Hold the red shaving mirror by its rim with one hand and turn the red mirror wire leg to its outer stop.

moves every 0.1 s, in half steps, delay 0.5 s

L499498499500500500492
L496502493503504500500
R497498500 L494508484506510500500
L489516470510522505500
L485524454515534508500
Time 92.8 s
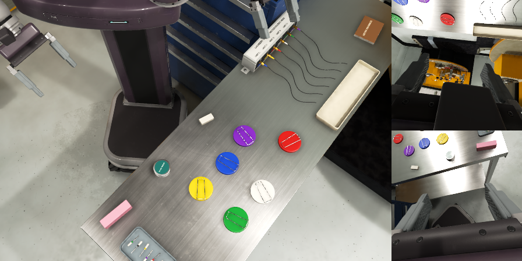C566 R413674361555574460434510426094e381564398 L551673401537573443581505559094e510564428

L483528448521542511500
L483530448524546511500
R499500499 L484528452525544510500
L485526457528544507500
L485524462531542504500
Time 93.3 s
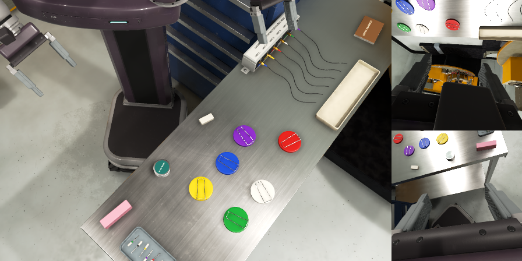C566 R413674361555574460434510426094e381564398 L549675396528577443587504549086e512565426

L486524464533540497500
L491524463533540492500
L493524463532540487500
L497526457528540480500
L498530450524538473500
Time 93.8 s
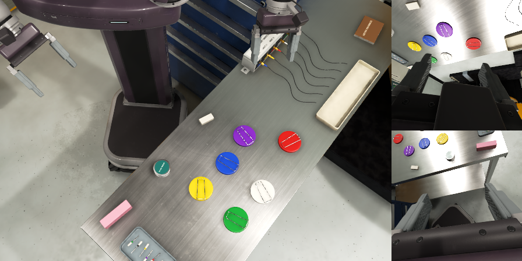C566 R413674361555574460434510426094e381564398 L546684383499591459599506510086e521566413

L500532441510536472500
L501532435497532476500
L502530439491526478500
L506528444490524480500
L507528448487522479500
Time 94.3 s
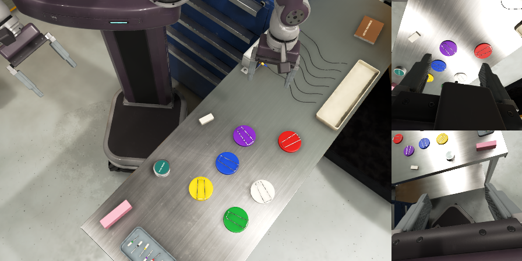C566 R413674361555574460434510426094e381564398 L545691372500599489596497473086e523569393

L507530451485520481500
L507530454488520478500
L513536458496522469500
L519538464506524459500
L520532477516522456500
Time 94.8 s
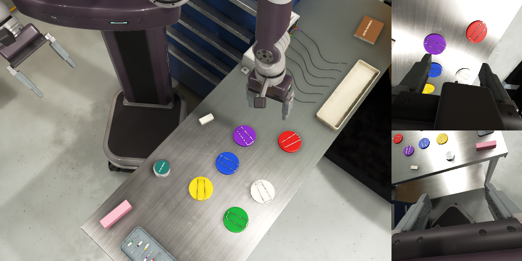C566 R413674361555574460434510426094e381564398 L546701356518597485582476448086e520578379

L522526488525520456500
L521524500533514459500
L520522504539510462500
L519522509543506467500
L519522512547500471500
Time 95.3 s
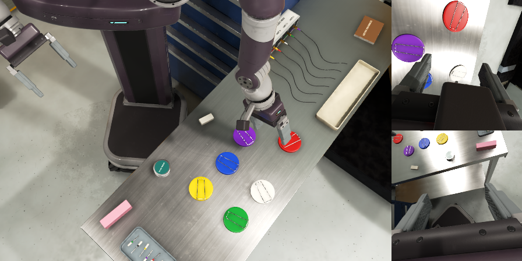C566 R413674361555574460434510426094e381564398 L550711343540589476560455433086e518590369

L519522518549492477500
L517524522548484484500
L514524525541480495500
L510522523534478502500
L508516517522482504500
